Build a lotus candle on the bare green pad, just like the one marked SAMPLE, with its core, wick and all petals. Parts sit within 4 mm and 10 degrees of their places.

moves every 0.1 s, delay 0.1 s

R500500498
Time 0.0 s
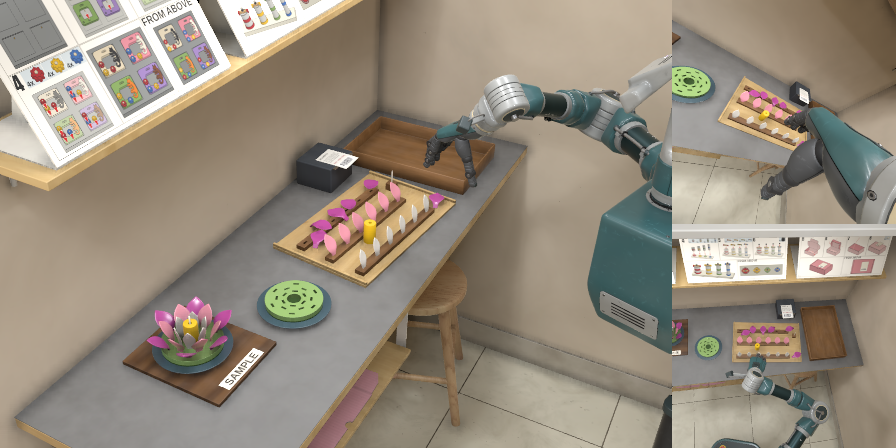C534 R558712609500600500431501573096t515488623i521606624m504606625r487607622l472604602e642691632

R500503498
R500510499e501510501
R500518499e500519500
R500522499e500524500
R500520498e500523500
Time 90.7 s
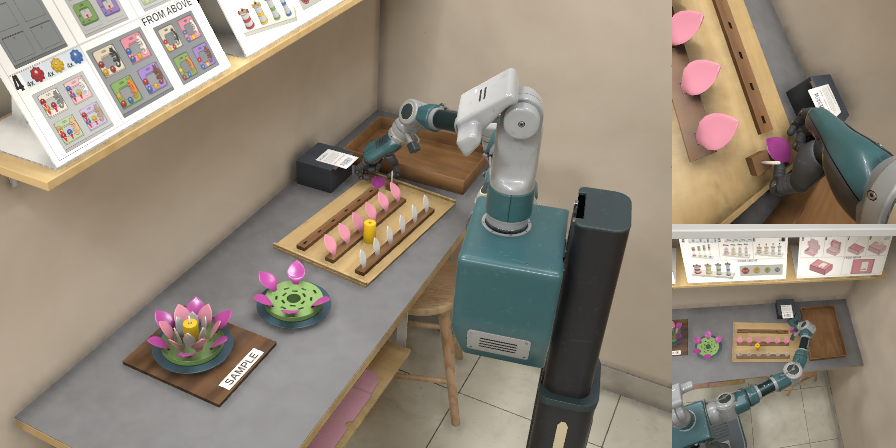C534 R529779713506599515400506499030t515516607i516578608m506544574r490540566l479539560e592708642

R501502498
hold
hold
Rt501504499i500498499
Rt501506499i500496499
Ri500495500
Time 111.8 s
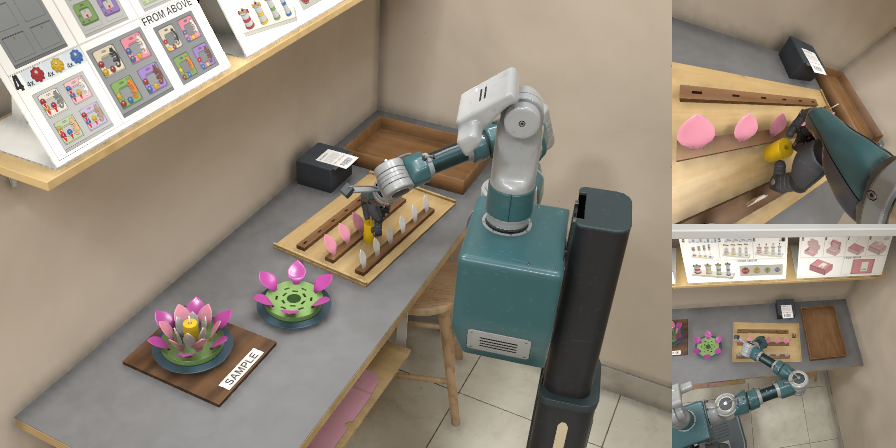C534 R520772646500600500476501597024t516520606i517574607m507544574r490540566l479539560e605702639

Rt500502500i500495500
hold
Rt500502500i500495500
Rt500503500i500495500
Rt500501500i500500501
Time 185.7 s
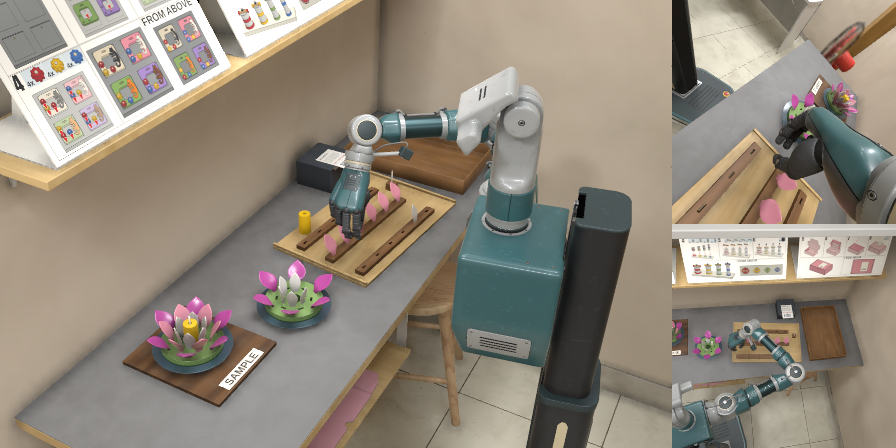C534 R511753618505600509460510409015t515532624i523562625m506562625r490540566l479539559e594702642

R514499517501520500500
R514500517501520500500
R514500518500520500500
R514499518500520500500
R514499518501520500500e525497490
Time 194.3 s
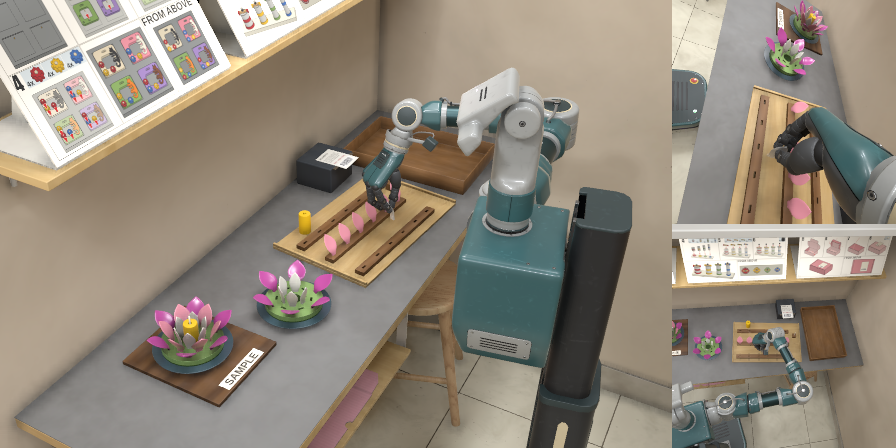C534 R529755643520598507419521446000t515540623i523551625m505552624r490543556l478542551e617697634

R490500485500481498500
R490499486500481498500
R491500486500480498500
R491500486500480499500
R490499486501481499500
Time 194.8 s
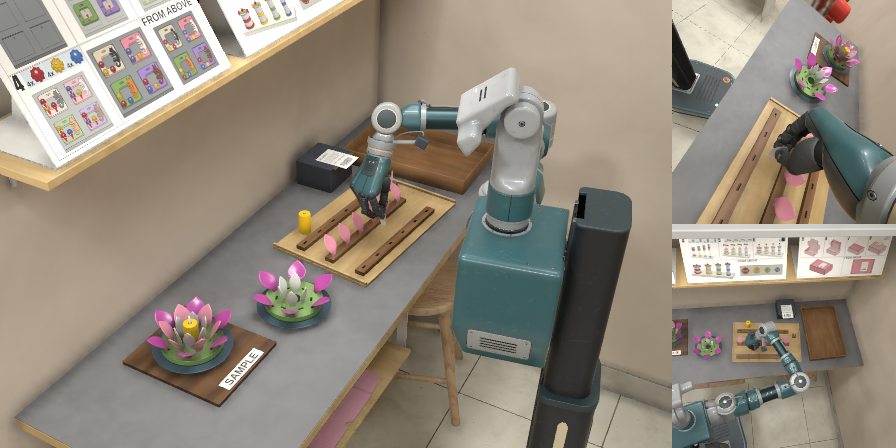C534 R524755636520597514444523421000t515540623i523551625m505552624r490543556l478542551e606699638

R490499485501481499500
R491499485501480498500
R491500486501480498500
R491500486501481499500
R491500486501481499500
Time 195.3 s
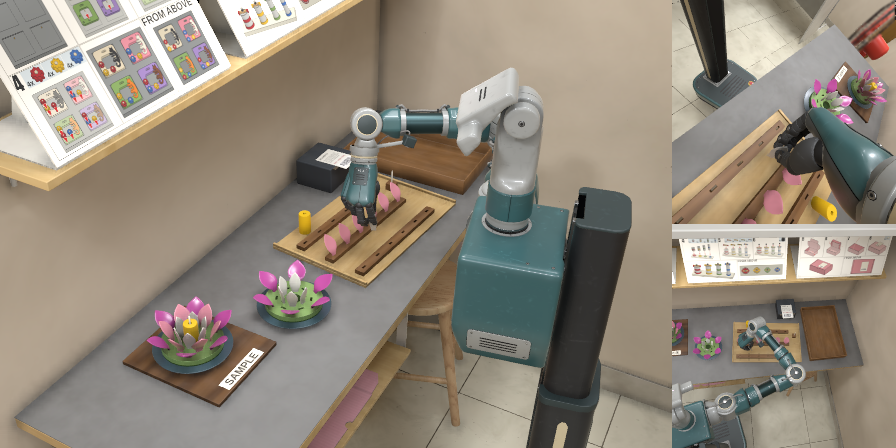C534 R518755630515596522475525406000t515540623i523551625m505552624r490543556l478542551e595702642

R491499485501480499500
R490499485501480499500e477500504
R491499486501480499500e479499502
R491499486501481499500e478502501
R491500486501481499500
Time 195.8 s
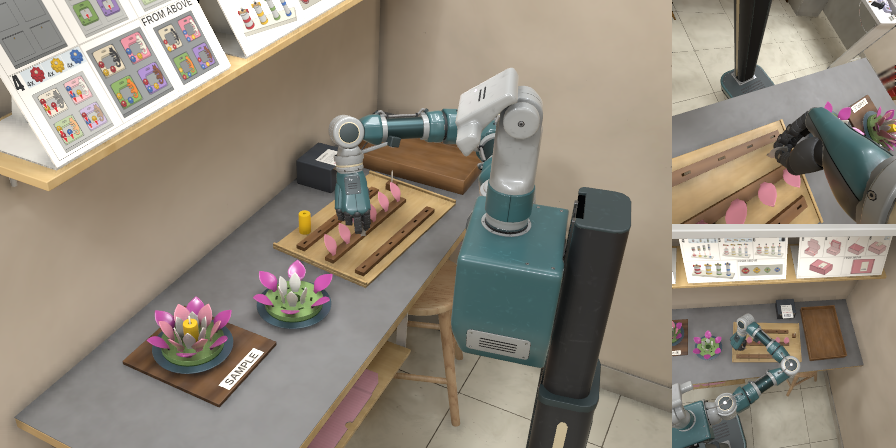C534 R513755624508596527510526404000t515540623i523551625m505552624r490543556l478542551e584703643

R491500486502480499500
R492500486502480499500
R491499486502480500500
R491499486501481500500
R491499486501481500500t501518493i498488495m501492497
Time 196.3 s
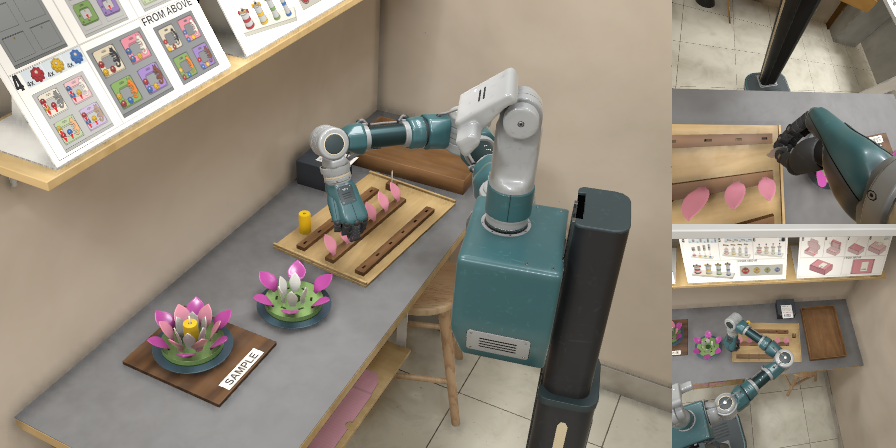C534 R508755617499595531543529414000t515540623i523551625m505552624r490543556l478542551e572705643

R492500486502480500500
R492500486502480500500
R492499486502481500500
R491499487502481500500
R491500487502480500500
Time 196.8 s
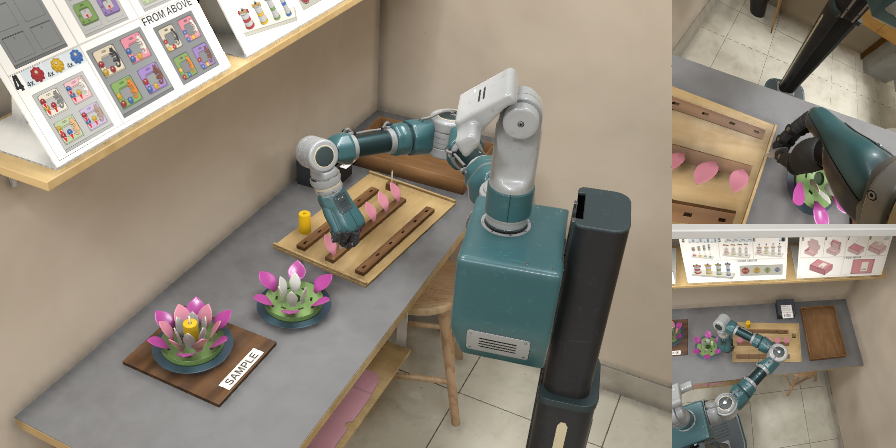C534 R502755611488594531570530435000t515539624i525550625m507553626r490543556l478542551e562706642

R491500486501480500500e483497496
R492499486501480500500e484492496
R491499487502481501500t502519492m498491495e486489497
R491500487502481501500e485487496
R491500487501480501500e485487496
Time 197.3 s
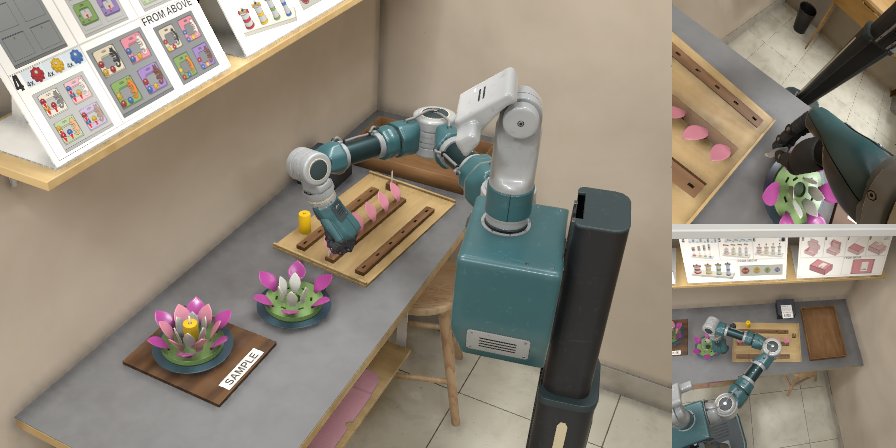C534 R497755605477593527588532464000t515539624i525550625m506553626r490543556l478542551e553704640

R491499487501480501500
R492500487501480501500
R492499487501480501500t503519493m500490495
R491499487502480501500
R491499487502481501500
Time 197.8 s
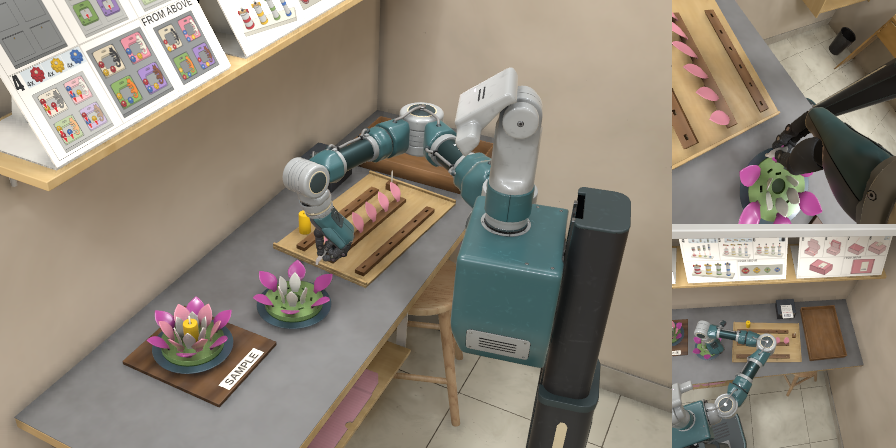C534 R492755598467593518594534498000t515539624i525550625m505552625r490543556l478542551e545701637

R491500487501481501500
R491500488501481501500
R492502488501481501500t502513495i496491496m500493496
R493510489501483501500
R494520491500487501500
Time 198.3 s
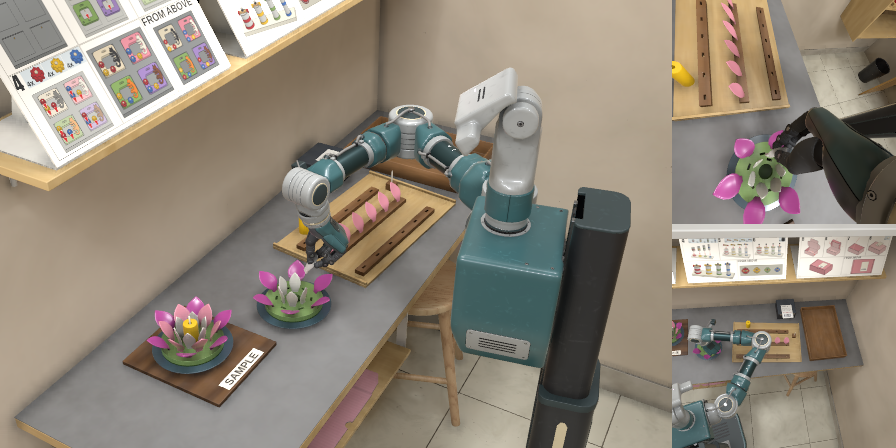C534 R486756592461592508589535530000t515539624i524550625m506552625r490543556l478542551e539701634

R497526495500493501500i497491496m500494497
R499525498500497501500
R500515498
R501505498
hold
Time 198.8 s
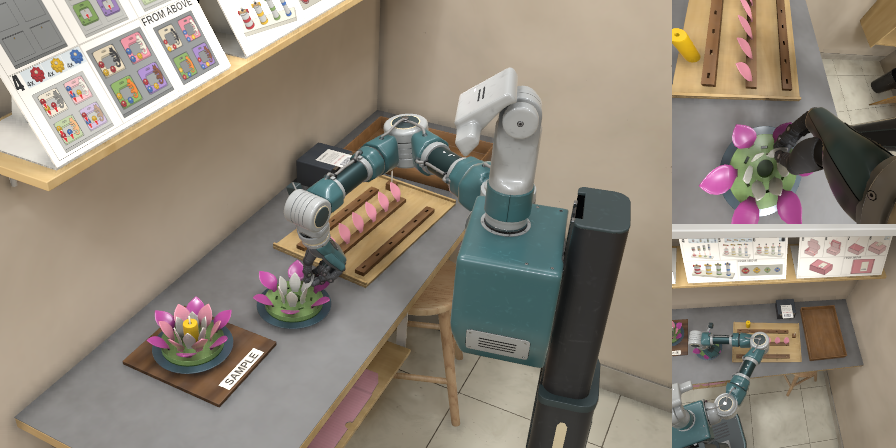C534 R485766590460591504585536539000t515539624i523551625m506552625r490543556l478542551e538706633

hold
Rt503515494e496473498
Rm500493496e496474498
Rt503516494
hold
hold
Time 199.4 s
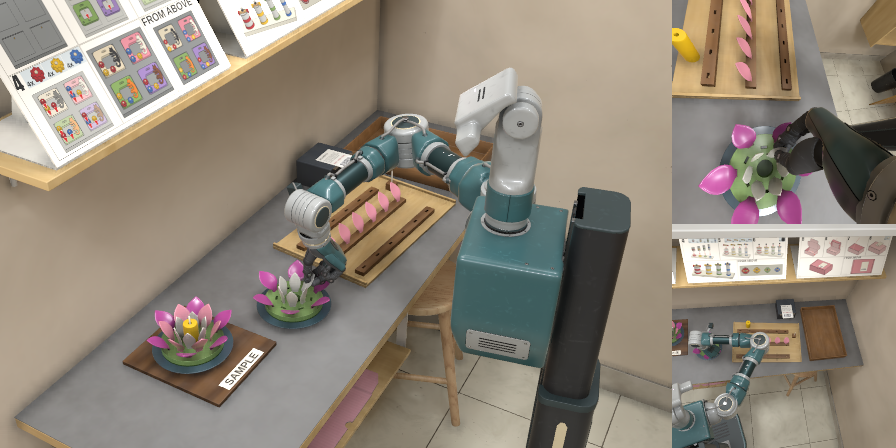C534 R485766590460591504585536538000t515539624i523551625m507552625r490543556l478542551e538706633

R502500499499498500500t502517493i498489495
R502501499498497500500
R502501499t502518493
R501502499m498492496
R501503499i496489495
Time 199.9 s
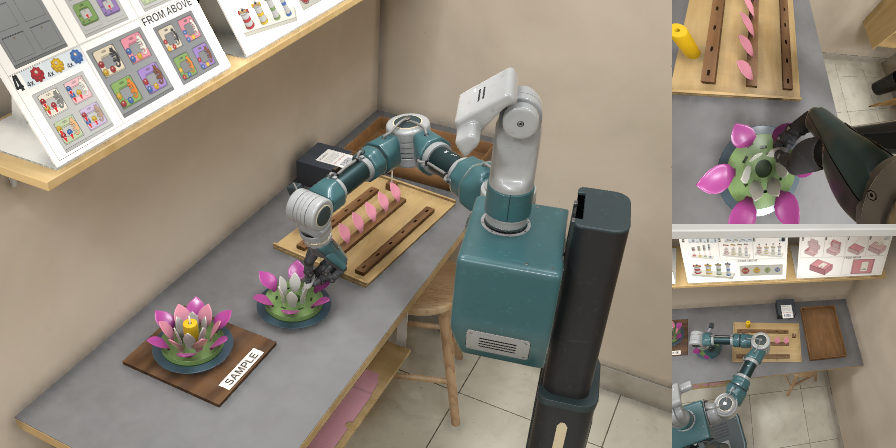C534 R486766590460591501584537540000t515539624i524550625m507552625r490543556l478542551e539706634

R501503499t503519493
R502502499t503519492m500491495
R503501498
R503501497
R502500497500499499500
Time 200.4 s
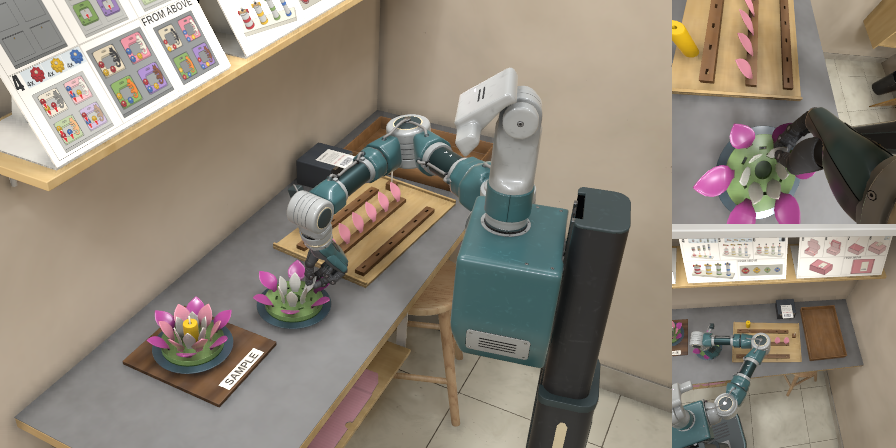C534 R486768590460591501584537540000t515540624i523551625m506552625r490543556l478542551e539707634

R499499498499498493500e492494496
R495498499498498487500e484486492
R492497499498498483500e478484488
R491498499498498482500e476486486
R492499500498499483500
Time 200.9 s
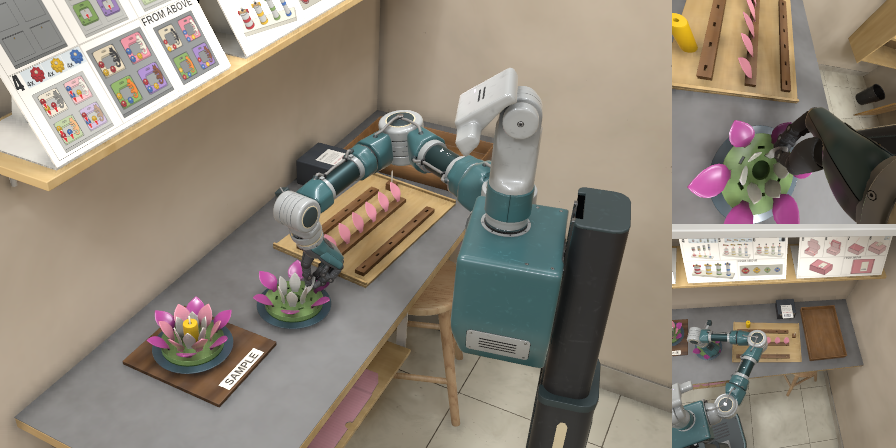C534 R485768590474597498588524541000t515540624i523551625m507552625r490543556l478542551e533702631

R492500500498500484500
R495501500499500490500
hold
R500500499
hold
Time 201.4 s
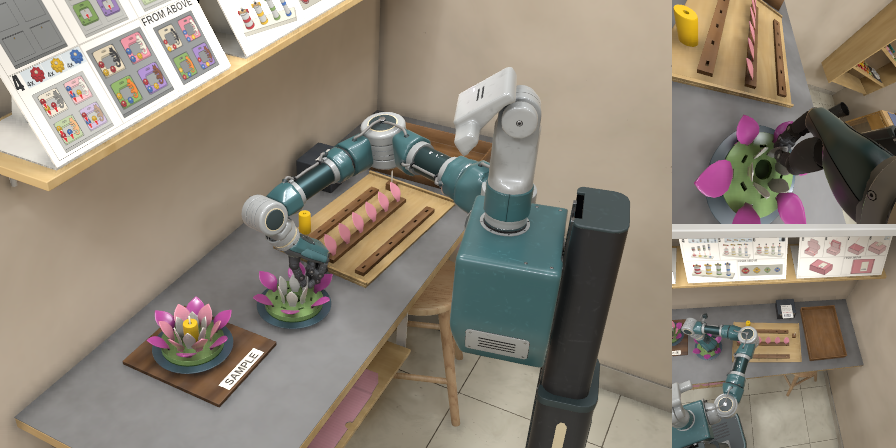C534 R482768590496600495591506542000t515540624i523551625m507552625r490543556l478542551e525701626

R500500499
hold
hold
R500501499
R500502500
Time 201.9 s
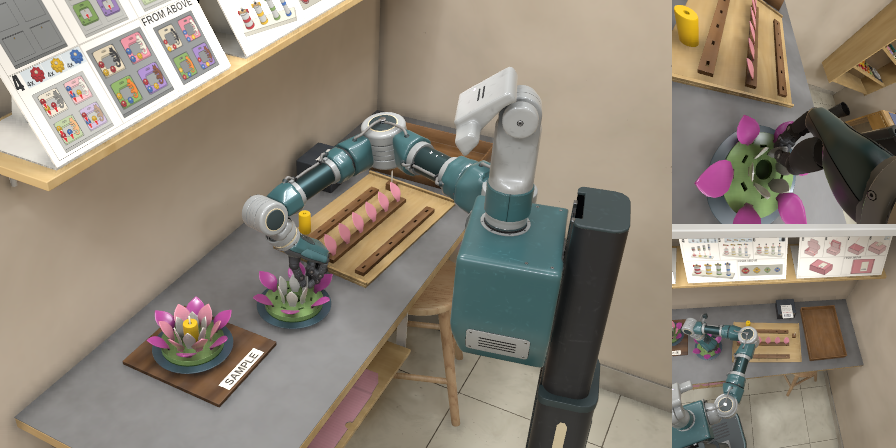C534 R482768590495600495591506542000t515540624i523551625m507552625r490543556l478542551e525701626

R500502500
R501502499t502514495i499491497m499494497
Rt500505499i500497499m500498499
Rt500499500i499500500m500501500
R500500499t500499500i499501500m500501500
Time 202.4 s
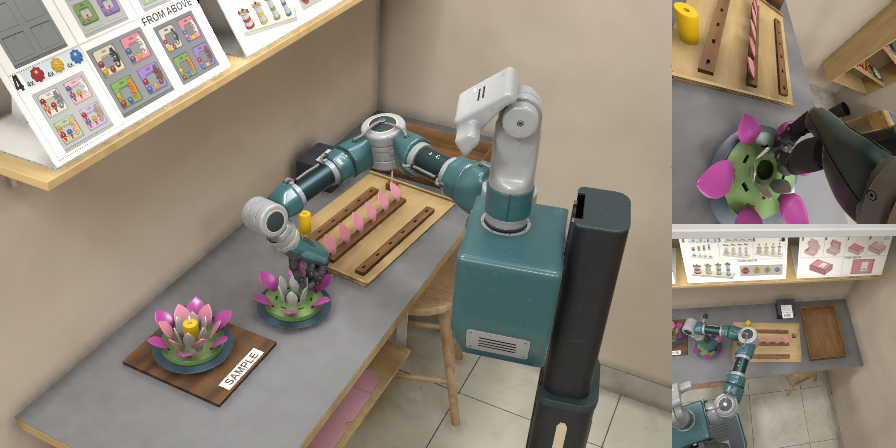C534 R482769590495600495591506542000t515539624i524552626m507552625r490543556l478542551e525702626

Rt500498500i499502500m500502500
Rt500498500i500503500m500502500
Rt500497500i500504500m500503500
Rm500504500r500499501l500499501
Rt500499500i500504500r500498504l501498503
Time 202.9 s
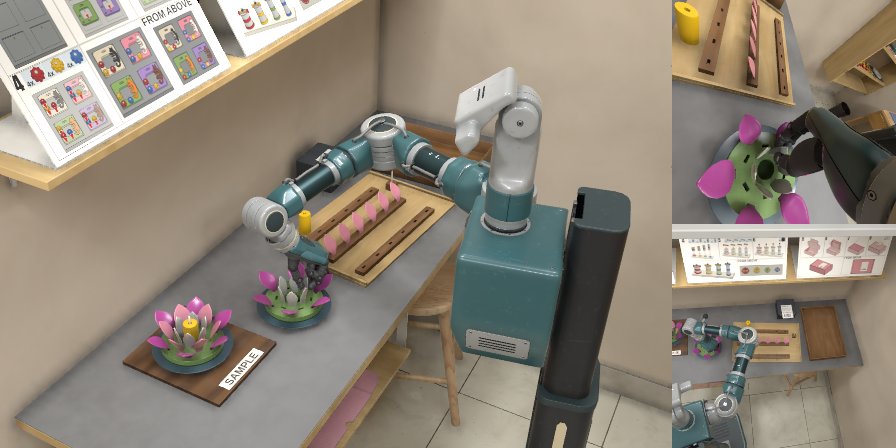C534 R482769590495600495591507542005t515535624i523556626m507555625r490543556l478542551e525702626

Ri501502499m500503500l501498506
R501498499r500498506l500499503
R503489500i501501500r500500504l501498503
R504479502r500500504l501498503
R505469502r500500503l501499504
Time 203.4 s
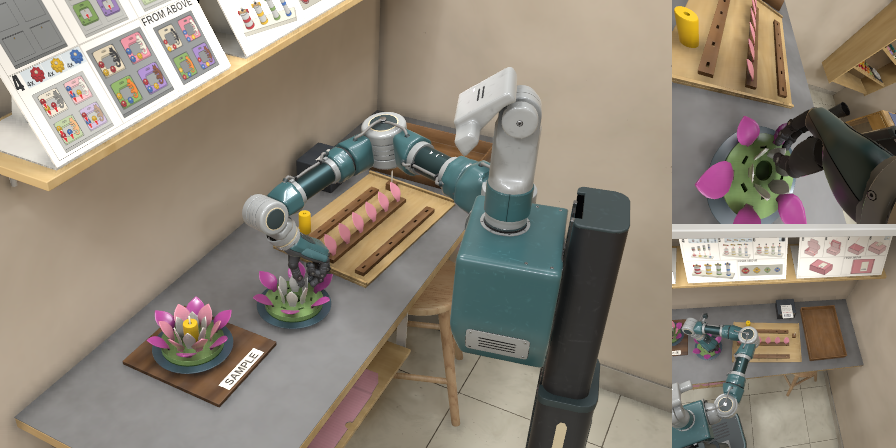C534 R482766591495600495591507542009t515535624i524559625m507559625r490541562l479539556e526701626

R504465501500502500500e504450498
R503471502500506500500r500500502
R502480505500511501500r500500501
R503492507499516501500
R503497508499519502500
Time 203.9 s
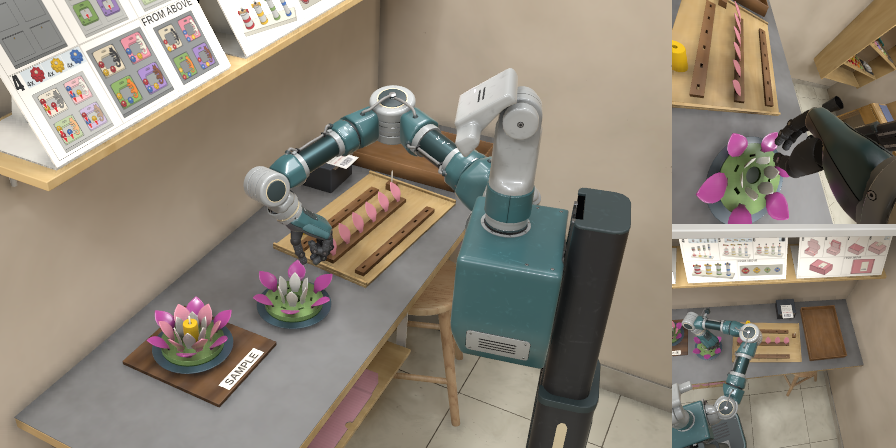C534 R484753593494600495594508532009t515535624i524559626m507559625r490541566l479539560e529687627

R504500508500520502500
R504500507500520502500e512501508
R503499507500520502500e511500507
R503499508500520502500e511502507
R503500508500520502500e514501508
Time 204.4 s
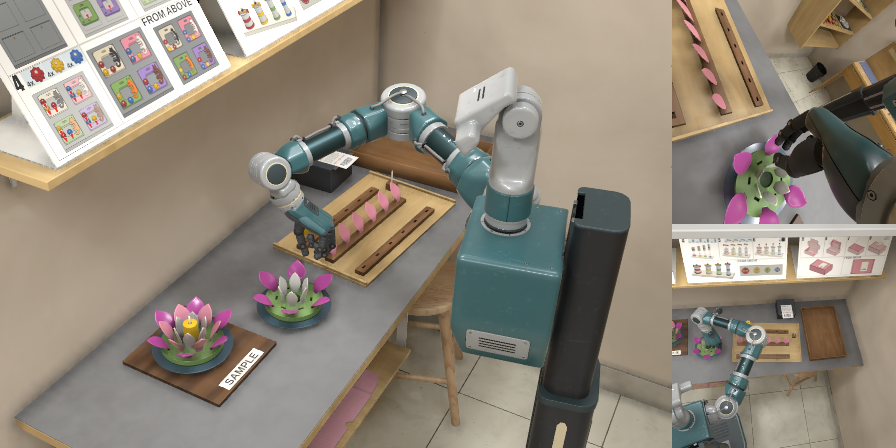C534 R485753598489599498599511496009t515535624i524559626m507559625r490541566l479539560e535687631

R504500508500520502500
R503499507501520502500
R503499507501520502500
R503499507501520502500
R503499508501520502500
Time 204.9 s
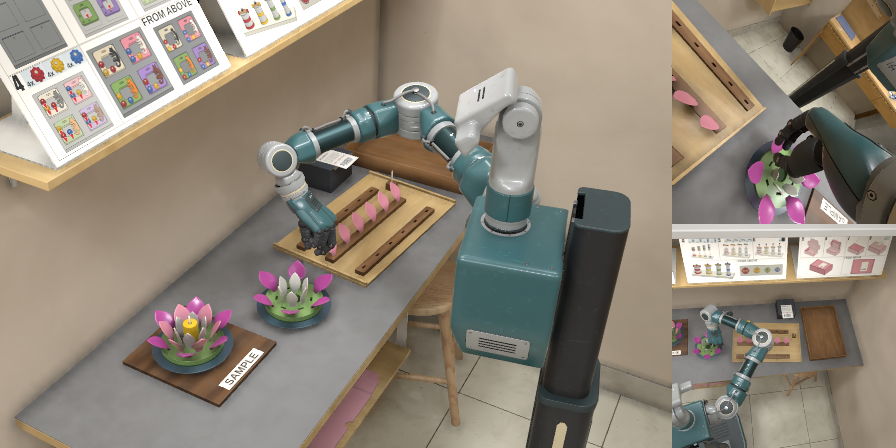C534 R486753602486599504591515462009t515535624i524559626m507559625r490541566l479539560e542688635

R503499508501520501500
R503500508501520501500
R503500507501520502500
R503499507501520502500
R503499507501520501500
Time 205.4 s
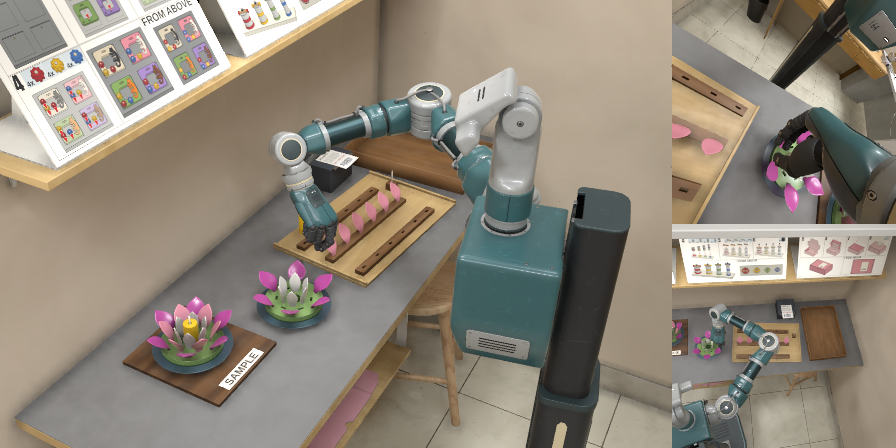C534 R488753607486598511571518432009t515535624i524559626m507559625r490541566l479539560e549690638

R503499507502520501500
R503499507502520501500
R502499507502520501500t500499500m500501500
R502499508502520501500
R502500508502520501500t500497500i500503500m500503500e514498503
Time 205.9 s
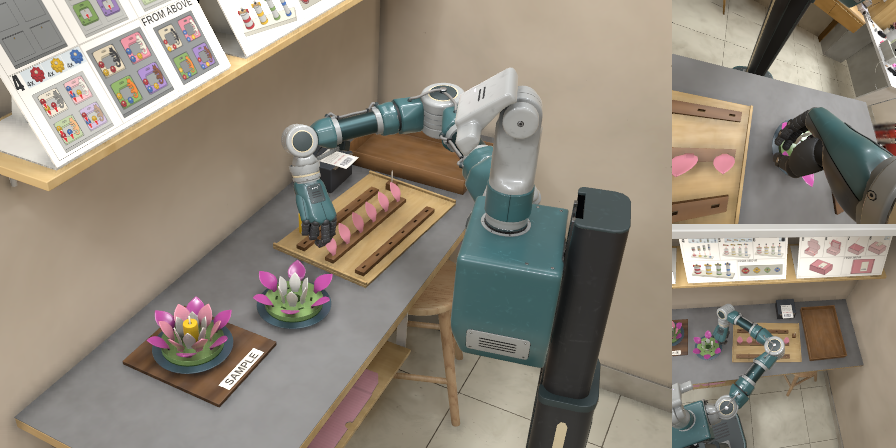C534 R489753612490598519542521412010t515534624i524559626m507559625r490541566l479539560e557691640

R503499508502520501500
R503499507502520501500
R502499507502520501500
R502500508502520500500
R502500508502520500500
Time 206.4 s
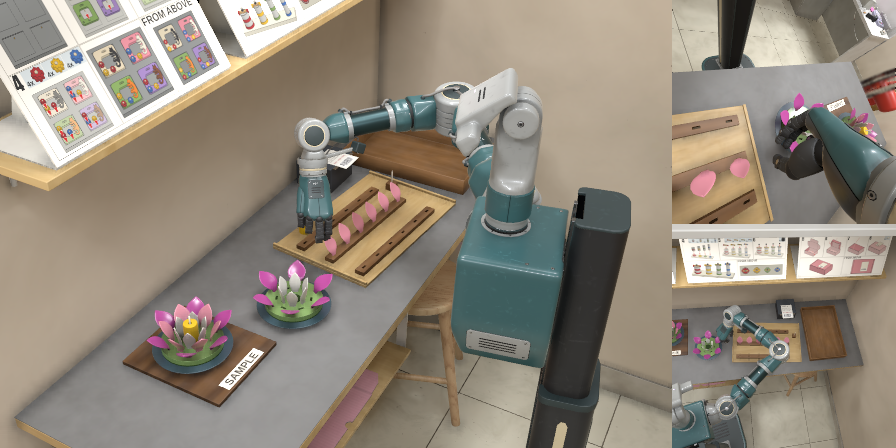C534 R490753617497597525508525404015t515532624i524562626m507562625r490541566l479539560e564691642

R502499508502520500500
R502499507502520500500
R502499507502520500500
R502499507502520500500
R502499508502520500500e511499501
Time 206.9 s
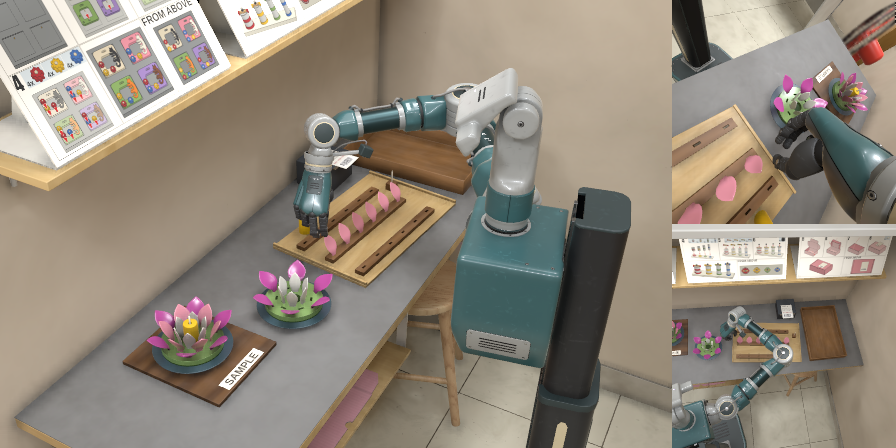C534 R491753621507596528474529408015t515532624i524562626m507562625r490541566l479539560e570692643

R502499508501520499500e510499501
R502500508501520499500e507498500
R502500509502520499500e507499500
R502499509502520499500e507501500
R502499508501520499500
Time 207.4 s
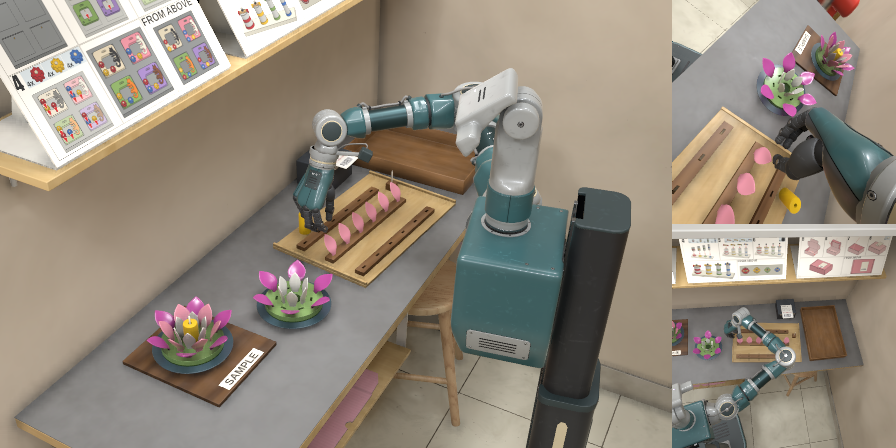C534 R492753626519595526443532424015t515532624i524562626m507562625r490541566l479539560e575692643

R502500508501520499500
R502499508502520499500
R502499508501520498500
R502499509501520498500
R502499509501520498500
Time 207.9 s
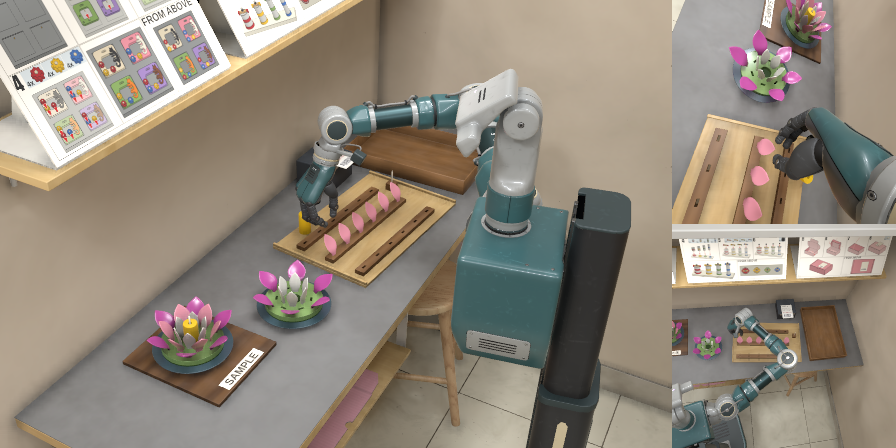C534 R494753631530594518421535450015t515532624i524562626m507562625r490541566l479539560e578693643

R502499509501520499500
R502499509501520499500
R502499509501520498500
R503500509500520498500
R503500509500520498500
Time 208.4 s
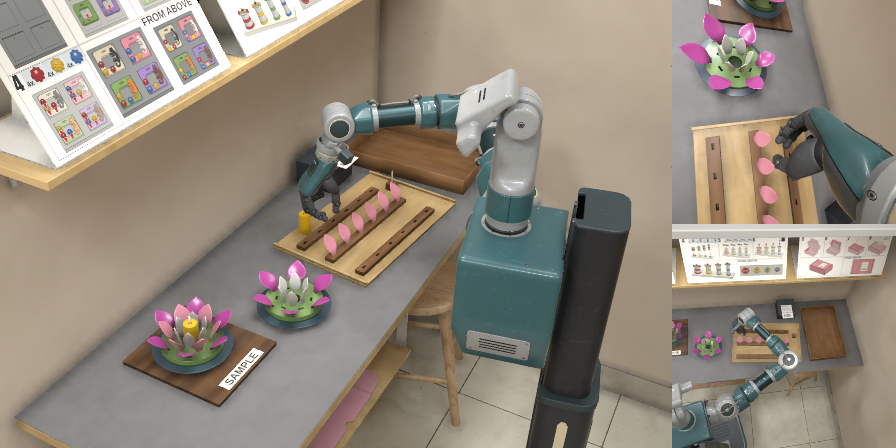C534 R495753636538592507409538482015t515532624i524562626m507562625r490541566l479539560e580693643

R503500509500520498500e502497500
R502499509500519498500
R502499509500520498500
R503500509500520498500
R503499510500520498500
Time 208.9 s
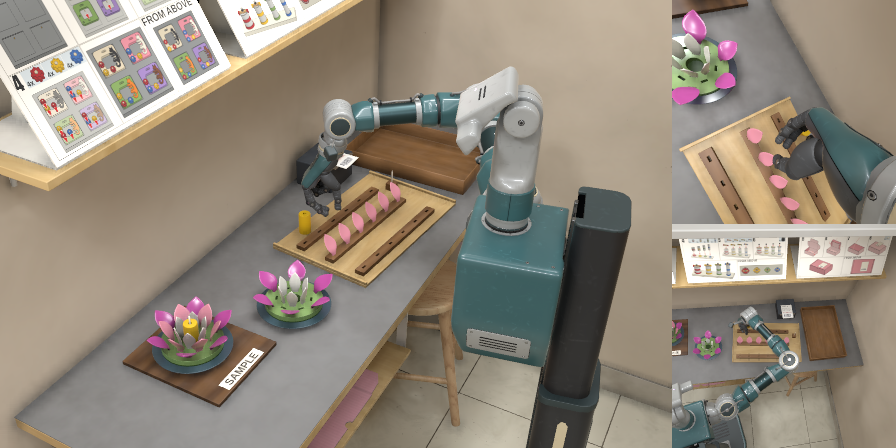C534 R496753641541591492410542515015t515532624i524562626m507562625r490541566l479539560e580693643

R503499510499520498500
R503500509499520498500
R503501508499518499500
R503504507500516499500
R505516503500512499500
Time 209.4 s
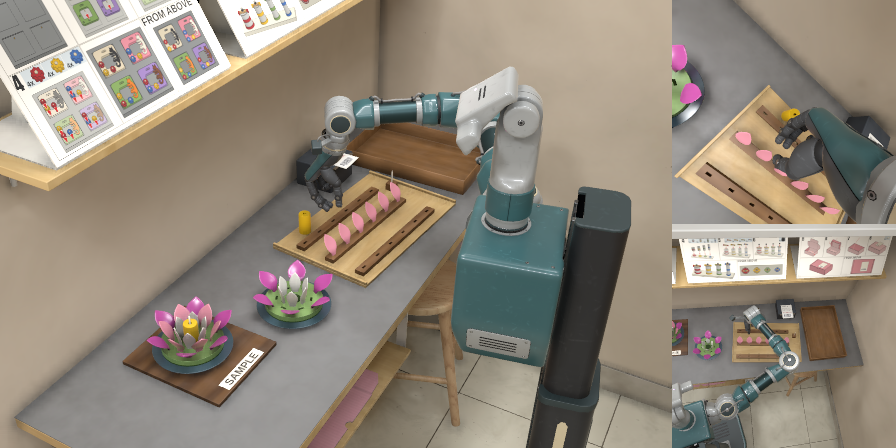C534 R497754646538590477422545543015t515532624i524562626m507562625r490541566l479539560e581693643

R507526499500507499500
R506521497
hold
hold
hold
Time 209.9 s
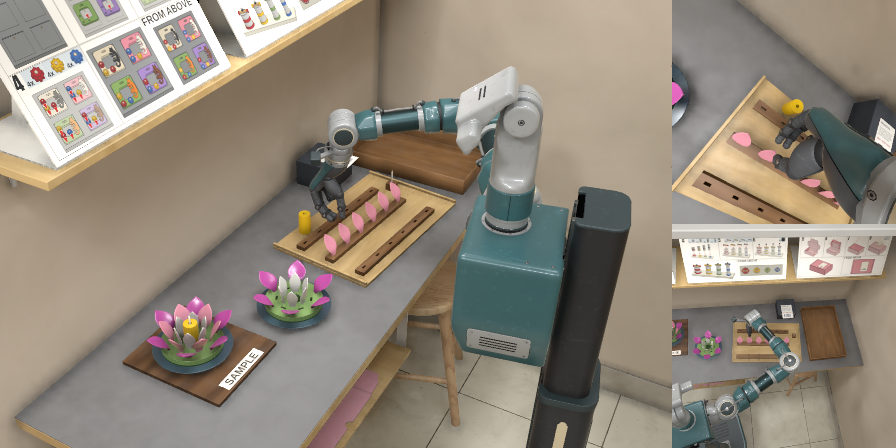C534 R499761646537589473426546550015t515532624i524562626m507562625r490541566l479539560e582695643

hold
R501502498
R503506497
R505510496
R506511495
R506511495
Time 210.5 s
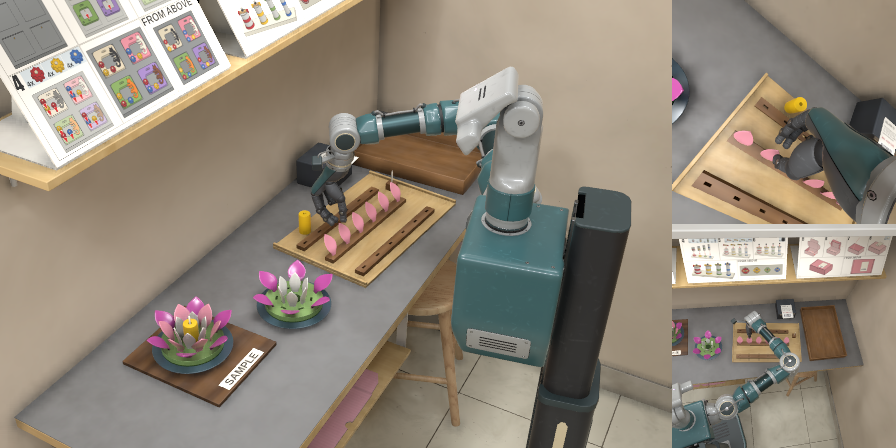C534 R500764645537589474426546550015t515532624i524562626m507562625r490541566l479539560e583696643

R505510496
R504509496
R503506497
R502503498
hold
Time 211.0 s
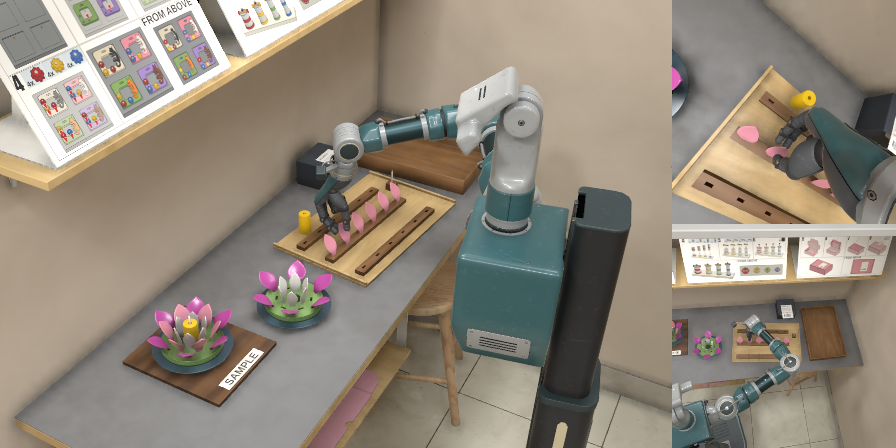C534 R502769644537589474426546550015t515532624i524562626m507562625r490541566l479539560e584697643

hold
Rt500502500i500497500m500498500
Rt500505500i500494500m500496500
Rm500496500
Rt500504500i500494499m500495500
Rt500504500i500494499m500495500
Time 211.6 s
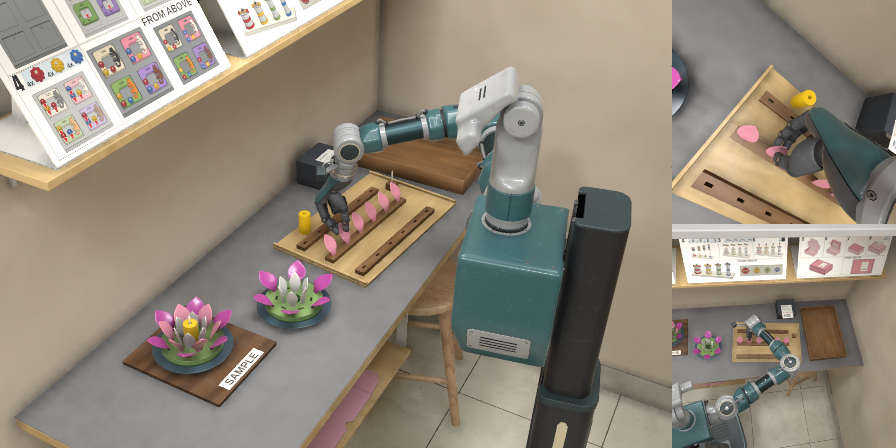C534 R502769643537589474426546550007t515536624i524557626m507558625r490541566l479539560e584697643

Ri500495500m500495500
Rt500504500i500496500m500495500
Rt500502499i499499499m500499499
Rt501510497i498497498m499497498r500500498l500501498
Rt502516493i498494497m499495496r500500497l500500497
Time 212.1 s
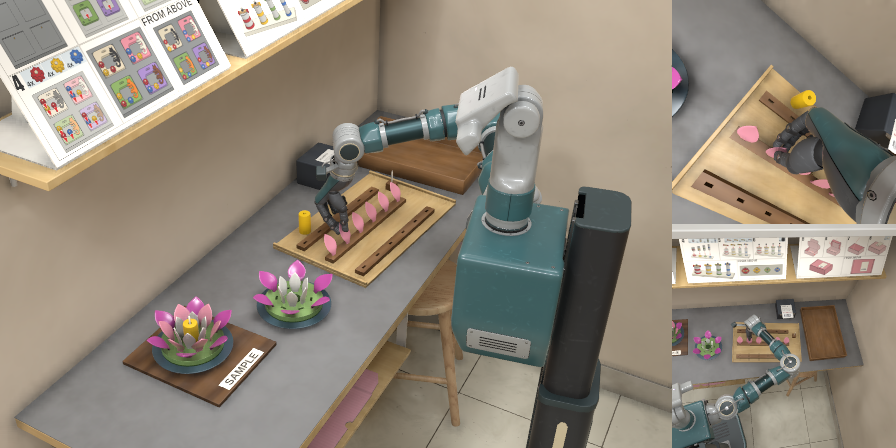C534 R502769643537589474426545550000t515538624i524553625m507553625r490541566l479539560e584697643

Rt502517493i498492496m499493496l501500497
R501496498i498491496m499492496r500500497l501500497
R501494498r500500497
R500490499i498491497l500500498
R500487499m500493497r500500497l500500498e501494499
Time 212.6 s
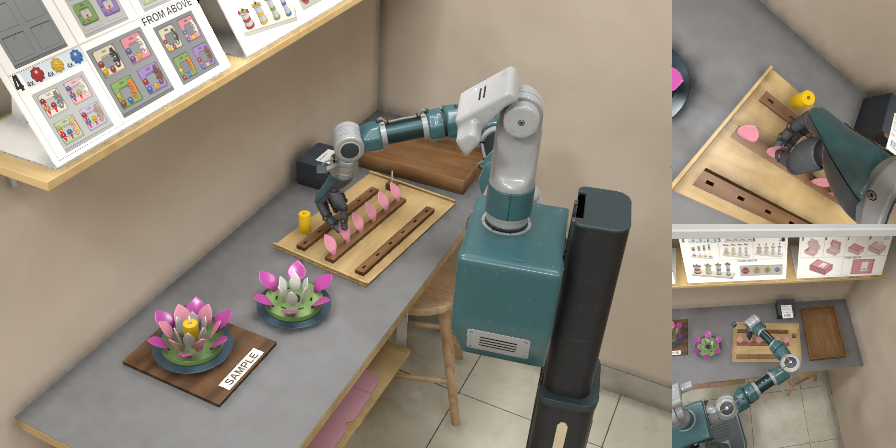C534 R502768643537589474426545550000t515540623i523553625m505553624r490541561l479539555e584697643

R501484499
R501484499r500501497l500501498
R501490498
hold
Rr499501499l500501499
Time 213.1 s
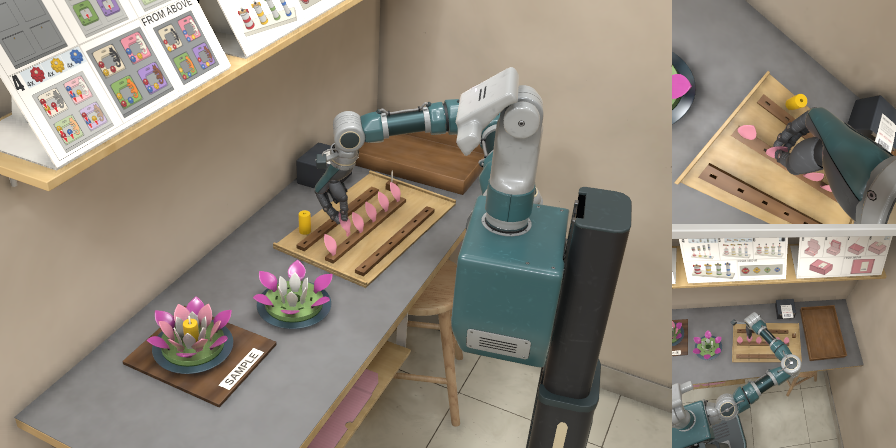C534 R502762643537589474426545550000t515540623i523552625m506553624r490541557l479540552e585695643

hold
R500497498
R496485494501502499500t501516494r500501499l500501499
R490473488501504499500
R481473478502508497500
R473482470502511495500
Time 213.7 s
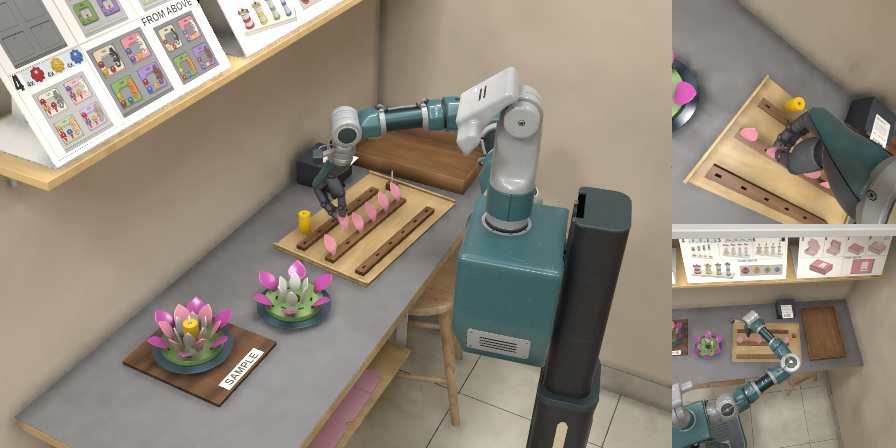C534 R500756641537589473428546552000t515540624i523552625m506553624r490543556l478542551e583694643

R466492464502513494500
R464498462502514493500e445482491
R464500461502515493500e444483487
R464499462501515494500e445486483
R464500462501515494500
